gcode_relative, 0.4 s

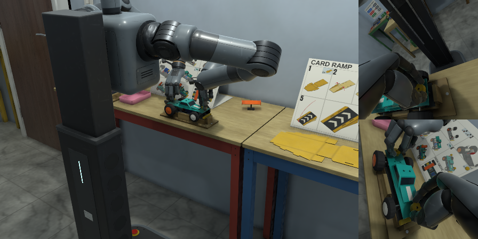R 416 -120 84, 1 2 -100, 72 70 2, 15, tips 17 32 123, 25 63 124, 6 62 124, -13 42 57. L 417 60 84, -1 -1 -100, 94 33 -1, 15, tips 18 -31 123, 25 -61 124, 6 -63 124, -14 -43 56. Base. Camera -785 -937 673, 71 57 -41, 61 -79 -4

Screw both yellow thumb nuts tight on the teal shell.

T1 G91 G1 X1.2 Y-0.2 Z0.5 A-0.1 B0.3 C-45.1 S0.4
T2 G91 G1 X1.3 Y-1.8 Z0.5 A0.5 B0.2 C-45.2 S0.1
T2 M100 (thumb) -0.1 -3.4 -2.2
T2 M100 (middle) 0.0 0.6 -0.9
